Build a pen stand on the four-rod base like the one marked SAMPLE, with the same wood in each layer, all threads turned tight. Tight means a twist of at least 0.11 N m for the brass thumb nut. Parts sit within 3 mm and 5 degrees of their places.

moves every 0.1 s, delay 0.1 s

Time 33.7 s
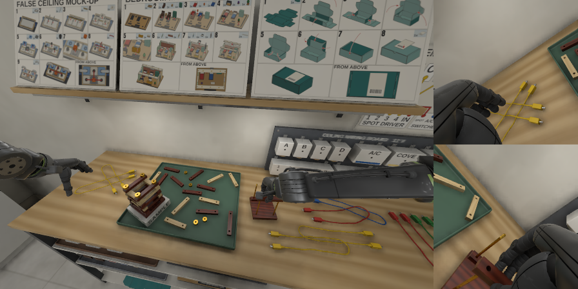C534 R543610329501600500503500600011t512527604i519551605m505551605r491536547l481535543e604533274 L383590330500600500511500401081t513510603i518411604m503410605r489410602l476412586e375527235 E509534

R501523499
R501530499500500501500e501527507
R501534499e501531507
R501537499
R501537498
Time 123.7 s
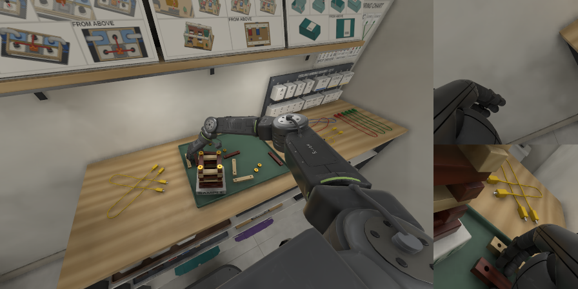C544 R473632361500600501405500469022t513522604i520557605m505556605r492534555l482533550e551563329 L344586251500600500564500424081t513510603i518411604m503410605r489410602l476412586e390523167 E475544

hold
Rt500502501i500497500m500499501
Rt500504501i500495500m500496501
Rt500505500i500495500
Rt500506500i500495500m500495500
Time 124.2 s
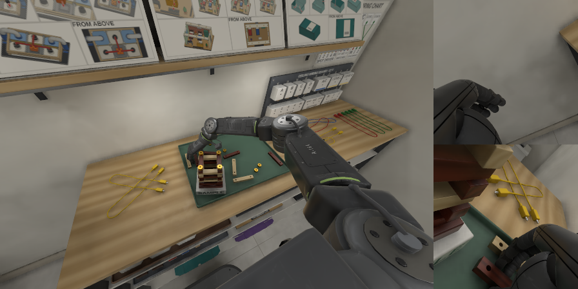C544 R473632361500600501405500470017t513524605i520554605m505554606r492534555l482533550e551563329 L344586251500600500564500424081t513510603i518411604m503410605r489410602l476412586e390523167 E475544

Rt500507498i500497499m500497499
Rt501513496i499494498m500494497r500500498l500500498
Rt502519493i498491497m499492496
Ri498491497m499491496r500500497l501500498
Rt502519493i498490497m499491496l501501498
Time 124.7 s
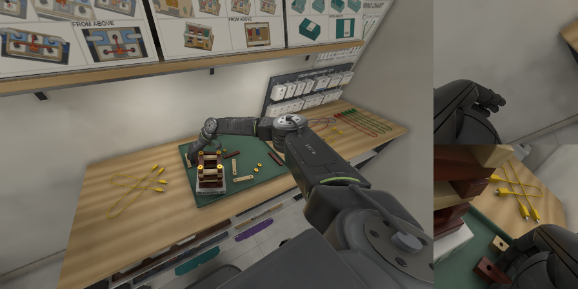C544 R473632361500600501405500470011t513528604i520552605m505552605r492534553l482533548e551563329 L344586251500600500564500424081t513510603i518411604m503410605r489410602l476412586e390523167 E475544

Rr500500498
R502497500r499500498l500500498
R505487501500501500500
R510477503500504500500t501519493r500500498l500500498
R526474509500509500500
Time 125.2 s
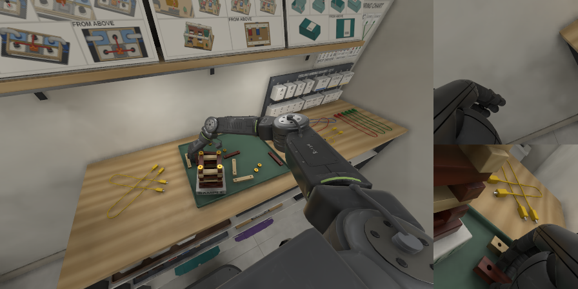C544 R474630361500600501405500470011t513528604i519552606m505551605r492534550l482533546e552563329 L344586251500600500564500424081t513510603i518411604m503410605r489410602l476412586e390523167 E475544

R544476516500515500500
R557479521500519500500t502518493i499490496r500501498l500501498e547484491
R562481523499521500500e547483488
R564482524499521500500
R564482524499521500500
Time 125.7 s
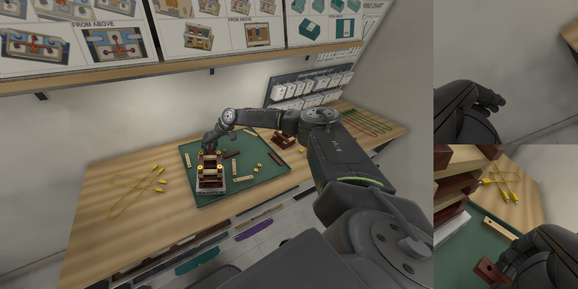C544 R492621369500600501400500493011t513528604i520551605m505551605r492534548l482535543e567557327 L344586251500600500564500423081t513510603i518411604m503410605r489410602l476412586e390524167 E475544

R564482524500522500500r499501499
R564482524500522500500
R563482524500522500500e532491483
R564482524500521500500e529491482
R563482524500521500500e525492483
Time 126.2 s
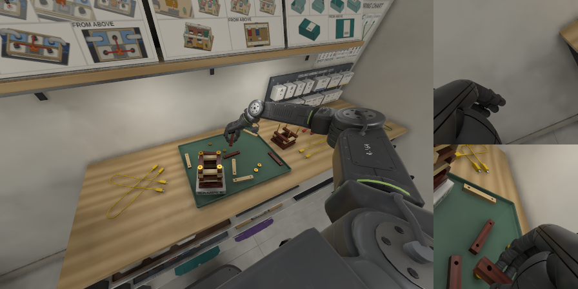C544 R518614379500600500403500523011t513528604i520551605m505551605r491535547l482535543e584552319 L344586251500600500564500423081t513510603i518411604m503410605r489410602l476412586e390523167 E475544

R563482523500521500500e523494484
R563482524500522500500e519495485
R564483523500522500500e516496487
R564482524500522499500e513496489
R563482524500522499500e509497492
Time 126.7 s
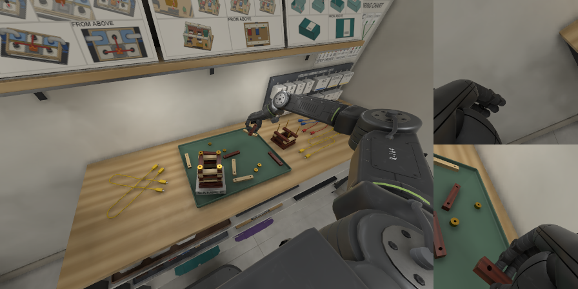C544 R544607389499600500414500552011t513528604i520551605m505551605r491535547l482535543e593550313 L344586251500600500564500423081t513510603i518411604m503410605r489410602l476412586e390524167 E475544

R563482524500522499500e505496495
R563483523500522500500
R563484524500522500500
R562487523500521499500
R555491520500519499500
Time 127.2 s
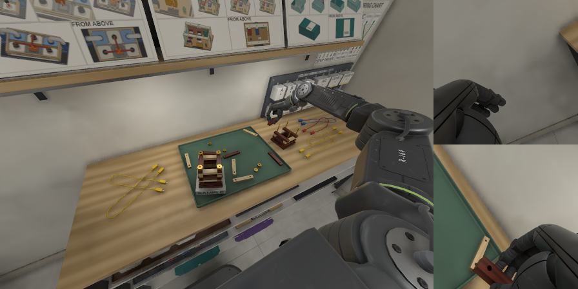C544 R570600400499600499434500575011t513528604i520551605m505551605r491535547l482535543e596548311 L344586251500600500564500423081t513510603i518411604m503410605r489410602l476412586e390524167 E475544

R544495516501515499500
R527498510501510499500
hold
R504499501
hold
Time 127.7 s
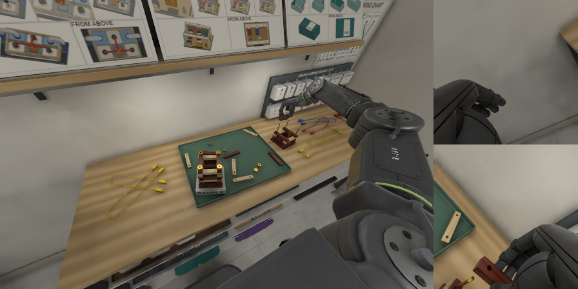C544 R584599405500600500448500585011t513528604i520551605m505551605r491535547l482535543e593549313 L344586251500600500564500424081t513510603i518411604m503410605r489410602l476412586e390524167 E475544

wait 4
R499499499
hold
R499499499
hold
hold
R500507498
R500514497
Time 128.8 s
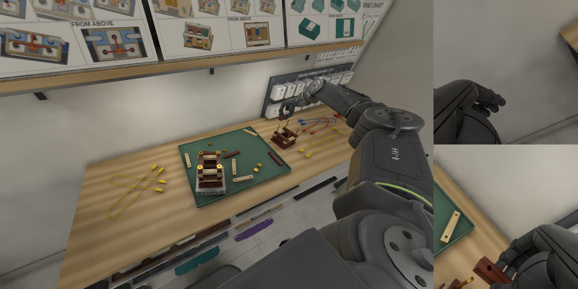C544 R584599405500600500448500586011t513528604i520551605m505551605r491535547l482535543e593549313 L344586251500600500564500424081t513510603i518411604m503410605r489410602l476412586e390524167 E475544

R501517497
R501514497
R500511498
R500508498
hold
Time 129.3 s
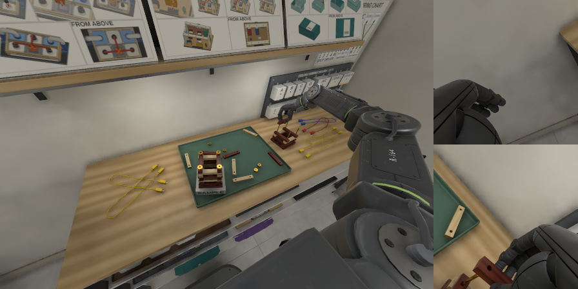C544 R584605404500600500448500586011t513528604i520551605m505551605r491535547l482535543e593551313 L344586251500600500564500424081t513510603i518411604m503410605r489410602l476412586e390524167 E475544

R500502499
hold
hold
hold
R500506499
R500513499
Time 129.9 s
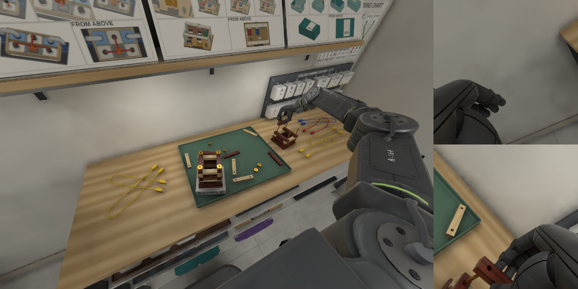C544 R584606405500600500448500586011t513528604i520551605m505551605r491535547l482535543e593551313 L344586251500600500564500424081t513510603i518411604m503410605r489410602l476412586e390524167 E475544

R500523499
R501529499
R501528499e493510505
R501523498e494508506
R500514499
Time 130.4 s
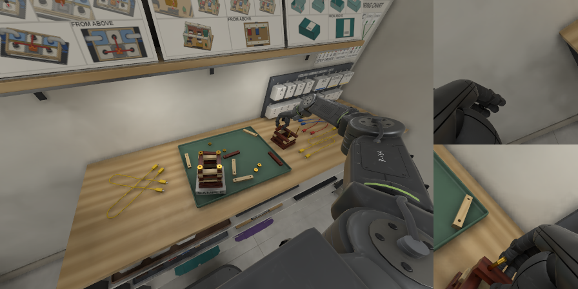C544 R584615405500600500448500586011t512528604i520551605m505551605r491535547l482535543e591555314 L344586251500600500564500423081t513510603i518411604m503410605r489410602l476412586e390524167 E475544

R500507498
hold
hold
Rt501514495i499492497m500493497r500501500
Rt500505499i500497499m500498499r500501500
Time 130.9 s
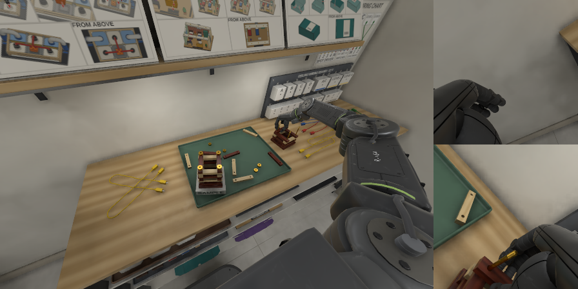C544 R584618404500600500448500586011t512528604i520551605m505551605r491535547l482535543e591556314 L344586251500600500564500424081t513510603i518411604m503410605r489410602l476412586e390524167 E475544

Rt500499500i500501500m500501500r500499500
Rt500499500i500502500r500499500
Rt500498500i500502500m500502500
Rt500498500i500502500m500502500
Rt500497500i500503500m500504500
Rm500503500r500500501l500500501
Rl501498502
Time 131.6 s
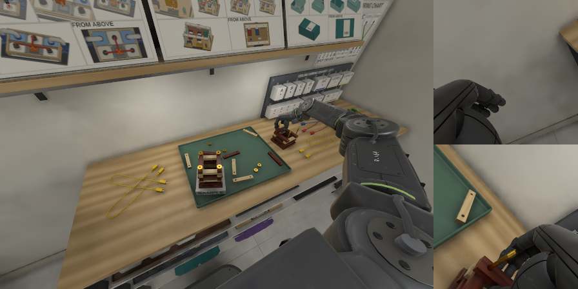C544 R584619404500600500448500586018t512524605i520554605m505555605r491535547l482535543e591556314 L344586251500600500564500423081t513510603i518411604m503410605r489410602l476412586e390524167 E475544

Rr500499505l500499504
Rr500499504l500499503
Rm501500500
R500497499r500500504l500500501
R500487499l500500501
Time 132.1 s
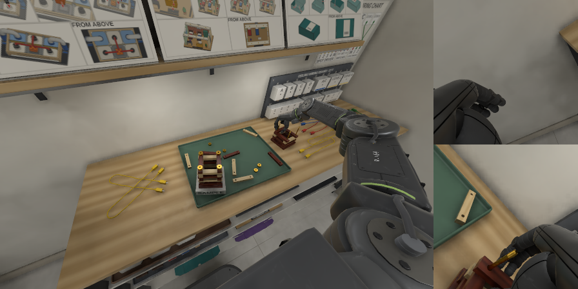C544 R584619404500600500448500586021t512523604i520556605m505557605r492534551l482533547e591556314 L344586251500600500564500424081t513510603i518411604m503410605r489410602l476412586e390524167 E475544

R500473499
R499456499500500501500l501500501
R496447497r500500501l501500501
R481458491501499505500l500500501
R464477484502498509500l500500501
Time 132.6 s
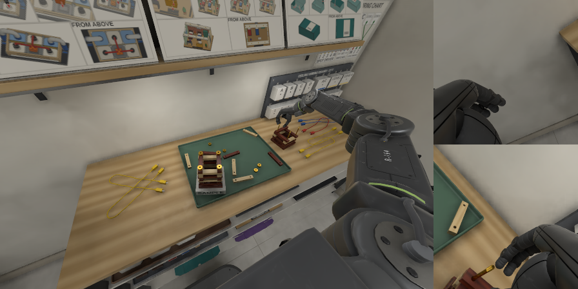C544 R583607404500600500448500586021t512523604i520556605m506557605r492534555l482533548e593552313 L344586251500600500564500424081t513510603i518411604m503410605r489410602l476412586e390524167 E475544

R451496479503497512500l500500501
R444507475503497513500
R441513474504497514500l500500501e513502486 Le500500500
R440515474504497515500
R440517473504497515500
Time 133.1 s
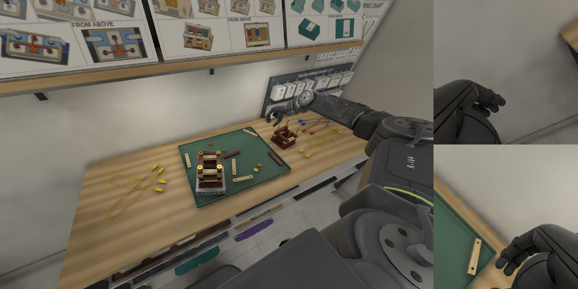C544 R565604397486599504446489584021t512523605i520556605m506557605r492534556l482533549e601551306 L344586251500600500564500423081t513510603i518411604m503410605r489410602l476412586e389524167 E475544

R440518473503497515500
R440517473503496515500
R440517474504496515500
R440517474504497515500
R440518474504497515500
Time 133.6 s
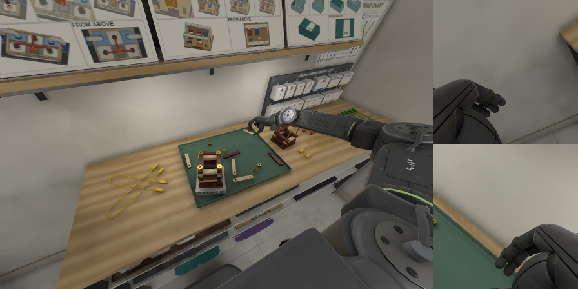C544 R539610387466594508446474580021t512523605i520556605m506557605r492534556l482533550e602553304 L344586251500600500564500424081t513510603i518411604m503410605r489410602l476412586e390523167 E475544

R440517474503497515500
R441517474503497515500
R440517474504497514500
R442517475504498514500
R450514478504498512500
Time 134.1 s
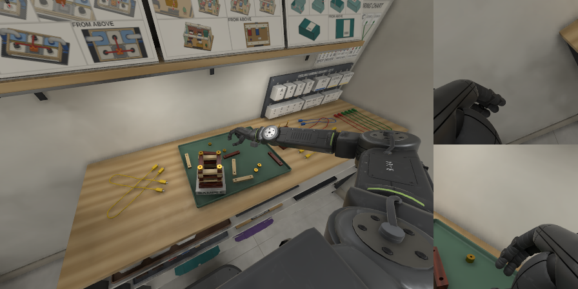C544 R514617377448584511449459576021t512523605i520556605m506557605r492534556l482533550e598561307 L344586251500600500564500424081t513510603i518411604m503410605r489410602l476412586e390523167 E475544

R461511482503499510500
R476506489502499507500
hold
hold
hold
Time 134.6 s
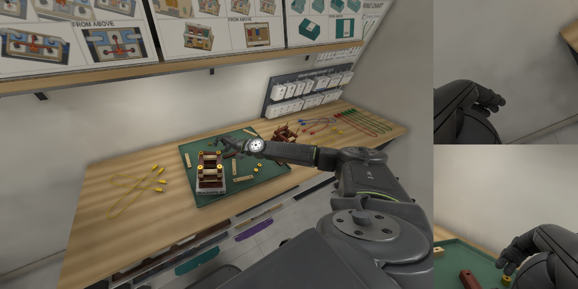C544 R499621371437577513454450573021t512523605i520556605m506557605r492534556l482533550e594574307 L344586251500600500564500423081t513510603i518411604m503410605r489410602l476412586e390523167 E475544

hold
hold
R491507500
R482514501
R479520502
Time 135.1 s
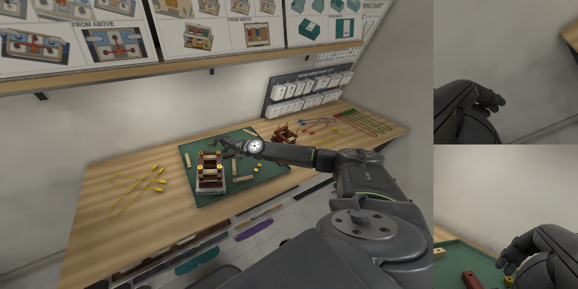C544 R497622371437576513454450573021t512523605i520556605m506557605r492534556l482533550e593575307 L344586251500600500564500424081t513510603i518411604m503410605r489410602l476412586e390523167 E475544

R482521501
R489518502
R495513502
R500507504
R501503506
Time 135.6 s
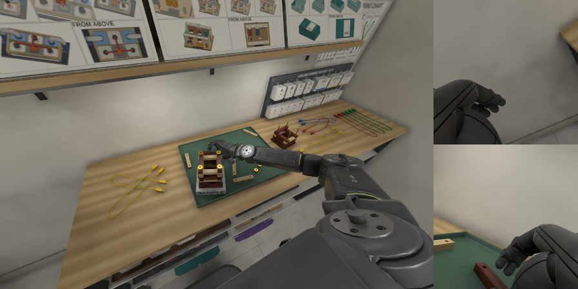C544 R491630372437576512454450573021t512523605i520556605m506557605r492534556l482533550e587583309 L344586251500600500564500424081t513510603i518411604m503410605r489410602l476412586e390523167 E475544

R502501512
R502499518
R503499522e489506505
R504499522e488505506
R503499518e490503505
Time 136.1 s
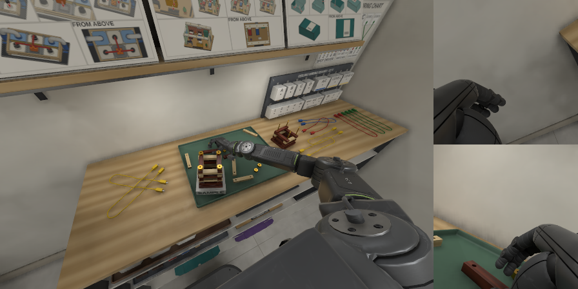C544 R492630378437576512453450573021t512523605i520556605m506557605r492534556l482533550e584586309 L344586251500600500564500424081t513510603i518411604m503410605r489410602l476412586e390523167 E475544

R503497512500501500500e494501503
R502491505
R501484501
R500475499
R500470500
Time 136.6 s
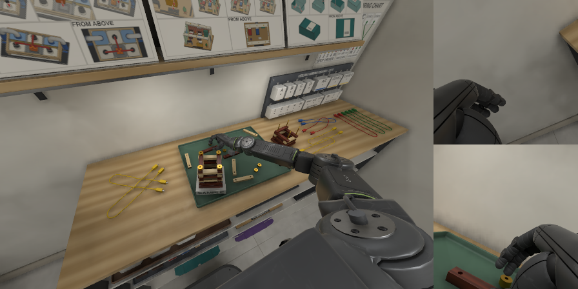C544 R492627382437576513454450573021t512523605i520556605m506557605r492534556l482533550e582585311 L344586251500600500564500424081t513510603i518411604m503410605r489410602l476412586e390523167 E475544

R501476499
hold
hold
hold
R501499500
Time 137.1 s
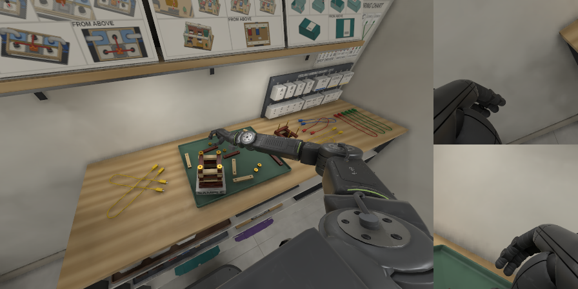C544 R492620382437577513454450573021t512523605i520556605m506557605r492534556l482533550e584576314 L344586251500600500564500424081t513510603i518411604m503410605r489410602l476412586e390523167 E475544

hold
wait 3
Re499506498
hold
Re499513494
Re498518492
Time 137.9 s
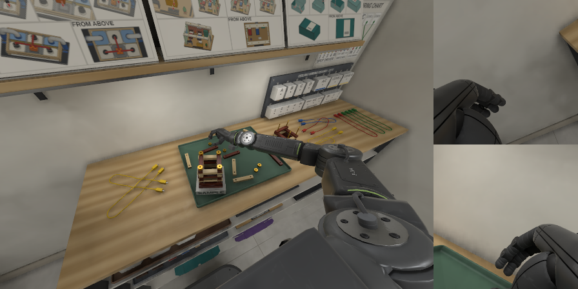C544 R492620382437577513454450573021t512523605i520556605m506557605r492534556l482533550e584577313 L344586251500600500564500424081t513510603i518411604m503410605r489410602l476412586e390523167 E475544

R501497498499500498500e499514494
R502492496498501494500e503498499
R502485495497502490500e505490502
R504479493496504485500
R505476493494506481500
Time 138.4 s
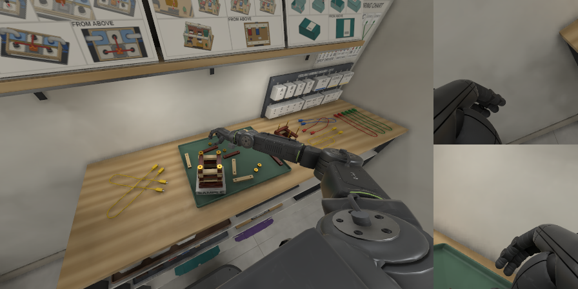C544 R492618381441580511451454574021t512523605i520556605m506557605r492534556l482533550e585580312 L344586251500600500564500424081t513510603i518411604m503410605r489410602l476412586e390523167 E475544

R506478492494507478500
R506482492494508477500
R505486491494507477500
R505488491494507477500
R505489491493506477500
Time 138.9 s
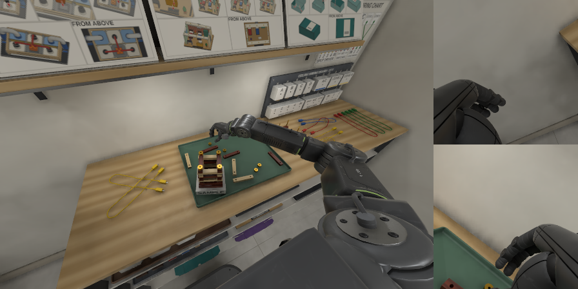C544 R495611378468594508448475582021t512523605i520556605m506557605r492534556l482533550e584576314 L344586251500600500564500424081t513510603i518411604m503410605r489410602l476412586e390523167 E475544

R504490491493506478500
R504492492494505480500e481487515
R503494493496504484500e485488512
hold
hold
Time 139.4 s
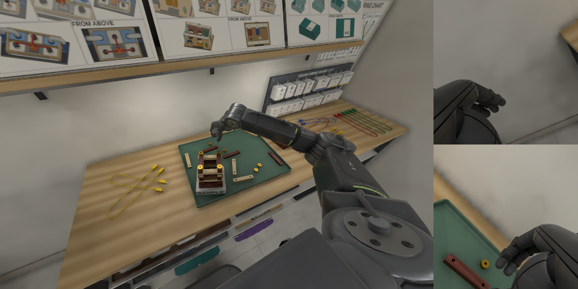C544 R498608375496600501451497587021t512523605i520556605m506557605r492534556l482533550e578571319 L344586251500600500564500424081t513510603i518411604m503410605r489410602l476412586e390523167 E475544

hold
R501499499
hold
hold
B500506500
B500517500
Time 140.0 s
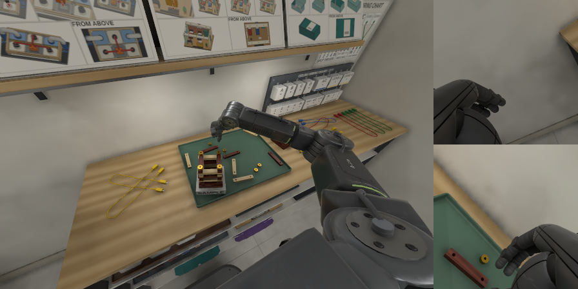C544 R498607374501600501452500588021t512523605i520556605m506557605r492534556l482533550e577570320 L344586251500600500564500424081t513510603i518411604m503410605r489410602l476412586e390523167 E475544

B500527500
B500527500
B500517500
hold
hold
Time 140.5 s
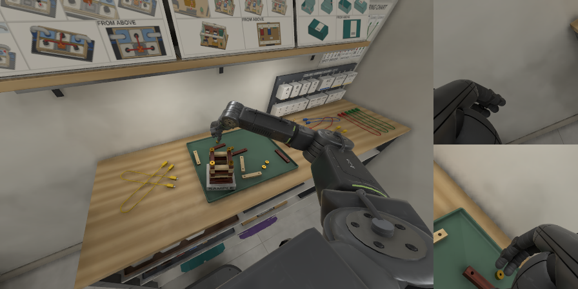C544 R499607375501600501452500588021t512523605i520556605m506557605r492534556l482533550e579570321 L344587251501600500564500423081t513510603i518411604m503410605r489410602l476412586e392523168 E475544

hold
hold
hold
hold
hold
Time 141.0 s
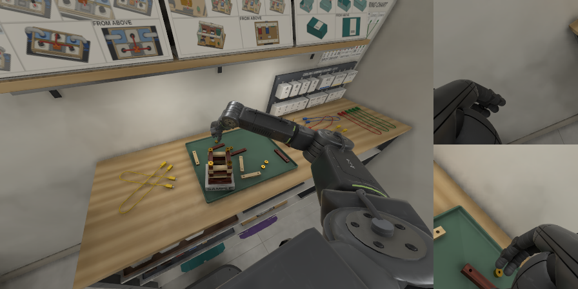C544 R498607374500600500452500588021t512523605i520556605m506557605r492534556l482533550e577570320 L344586251500600500564500424081t513510603i518411604m503410605r489410602l476412586e390523167 E475544

hold
hold
hold
hold
R499507504
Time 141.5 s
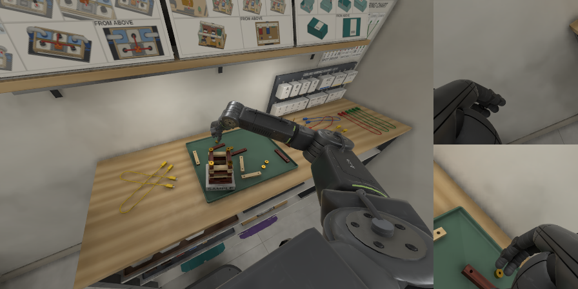C544 R498607374500600501452500588021t512523605i520556605m506557605r492534556l482533550e577570320 L344586251500600500564500424081t513510603i518411604m503410605r489410602l476412586e390523167 E475544

R498517509
R496529517
R495537521500501500500
R495536520
R496529517
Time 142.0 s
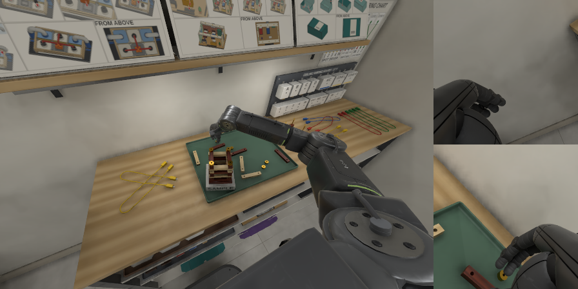C544 R496615379500600500452500588021t512523605i520556605m506557605r492534556l482533550e573573321 L344586251500600500564500424081t513510603i518411604m503410605r489410602l476412586e390523167 E475544

R498518510
hold
hold
hold
hold
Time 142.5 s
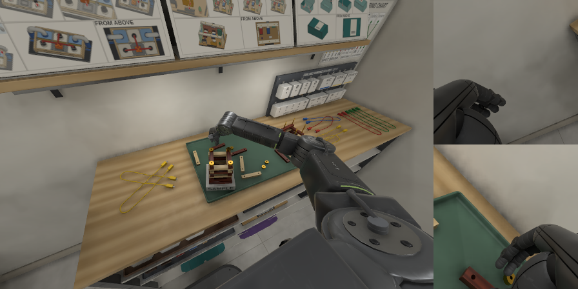C544 R495623383501600500452500588021t512523605i520556605m506557605r492534556l482533550e570577321 L344586251500600500564500424081t513510603i518411604m503410605r489410602l476412586e390523167 E475544

hold
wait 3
R502510500
R502520500
R502525500
R501524499
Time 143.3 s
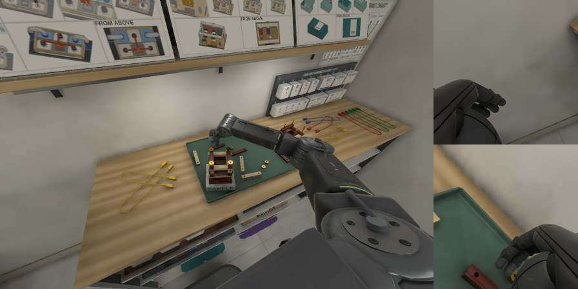C544 R495627384501600500452500588021t512523605i520556605m506557605r492534556l482533550e569578321 L344586251500600500564500424081t513510603i518411604m503410605r489410602l476412586e390523167 E475544

R501516499
hold
hold
hold
hold
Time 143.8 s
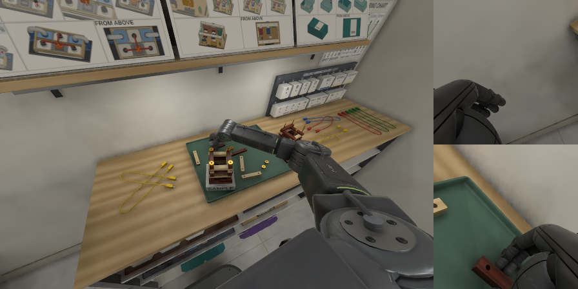C544 R495632384500600500452500588021t512523605i520556605m506557605r492534556l482533550e568580320 L344586251500600500564500424081t513510603i518411604m503410605r489410602l476412586e390523167 E475544

Rt500503500i500498500m500497500
Rt500505500i500496500m500495500
Ri500496500
Rt500504500i500496500m500495500
Rt501504499i500499500m500498499
Rt501511496i499496498m499495497r500500498l501500499
Rt502518493i499493497m499493496l501500498
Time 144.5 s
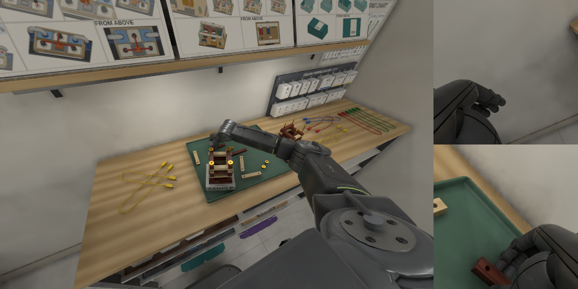C544 R495632384500600500452500588014t512526605i520552605m506552606r492534556l482533550e568580320 L344586251500600500564500424081t513510603i518411604m503410605r489410602l476412586e390523167 E475544

Rt502518493i499492497m499492496r500500497
Rm500491497l501500498
Ri498491498r500500498l500500498
Ri498491497r500500498
Rm499491496r500500498l500500498
